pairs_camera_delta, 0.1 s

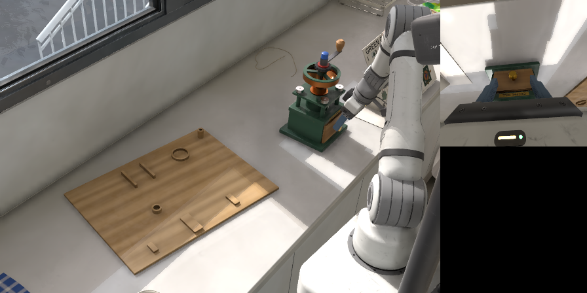R 397 -82 1901, -31 57 76, -63 47 -62, 70. Base. Camera 1233, 2 -77 -64

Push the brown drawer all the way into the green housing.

position x=+16 y=-24 z=-35 | base forward=+0 left=+0 turn_left=+0.0
